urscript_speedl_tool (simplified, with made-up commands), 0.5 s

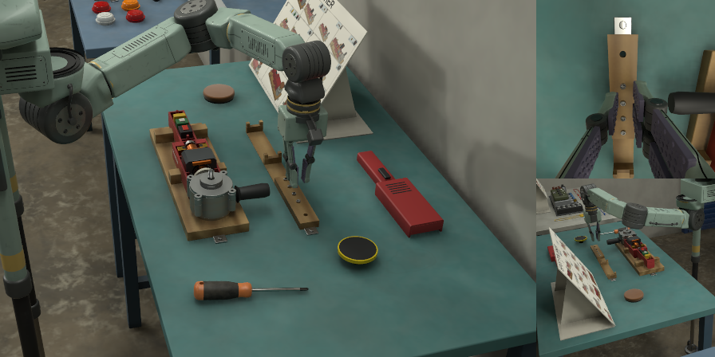R 87 887 1365, -1 100 0, -96 -1 -29, 16. Base. Camera 974, 2 55 83, 100 -3 0

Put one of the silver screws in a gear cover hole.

speedl(in_tool([-0.001, -0.003, 0.039, 0.00, 0.00, 0.00]), a=5)
rq_move(222)
set_base([0.000, 0.000, 0.000])
